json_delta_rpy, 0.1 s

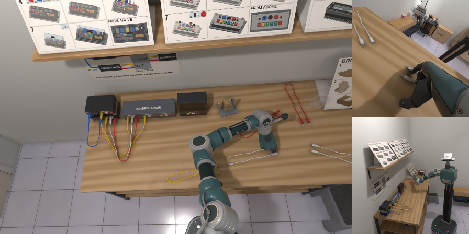R -69 -644 24, -10 -26 -96, -60 79 -15, 54, tips 15 -1 124, 15 94 125, 7 44 74, -10 40 66, -21 39 59. Base. Camera 106 -123 1276, 25 -34 -91, -90 -41 -10

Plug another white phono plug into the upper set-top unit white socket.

{"arm": {"position": {"x": -3.3, "y": 4.6, "z": 0.0}, "grip": 0.56}}
